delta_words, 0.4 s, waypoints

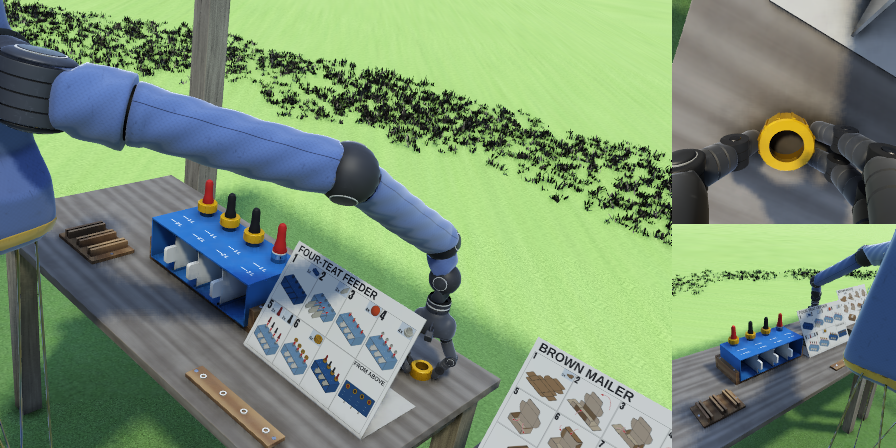R 378 1072 1486, -1 100 0, -93 -1 36, 47, tips 0 -34 176, 15 36 178, -15 34 178. Base. Camera 1093, 6 43 90, 99 -14 0

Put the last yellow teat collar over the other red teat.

R up 26 tipaway 0 close 15t500528490i500476493m500477493 B500500500
